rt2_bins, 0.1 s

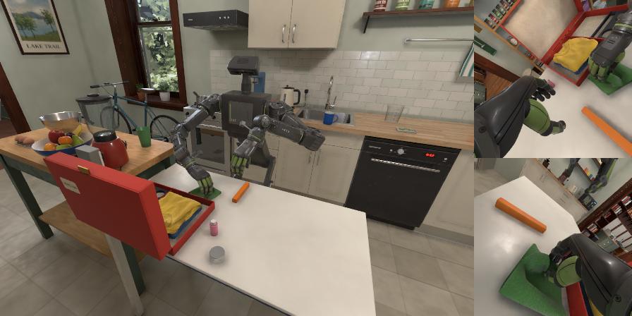R 534 27 837, 7 28 -96, 19 94 29, 21, tips 15 29 124, 21 65 125, 4 66 125, -12 60 121, -27 63 109. L 514 208 999, 0 -1 -100, -94 34 -1, 60, tips 15 -9 124, 21 -84 125, 4 -84 126, -13 -84 122, -28 -87 109. Base. Camera 1263 560 1469, -80 -40 -45, -45 89 1

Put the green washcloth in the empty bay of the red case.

0 126 130 128 128 128 128 200 128 128 128 128 128 128 128 128 128 128 128 128 128 128 128 128 128 128 128 128 128 96 128 128 128 128 128 128 128 128 128 128 128 128 128 128 128 128 128 128
